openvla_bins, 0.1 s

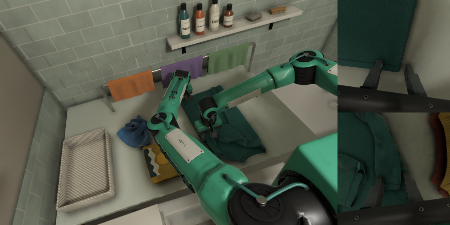R 188 116 939, 13 65 75, -95 30 -10, 37. L 75 -75 1136, 6 46 88, -95 30 -10, 42. Base. Camera 820, -13 -66 -74

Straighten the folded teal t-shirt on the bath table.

128 128 128 128 128 128 92 128 128 128 128 128 128 96 128 128 128
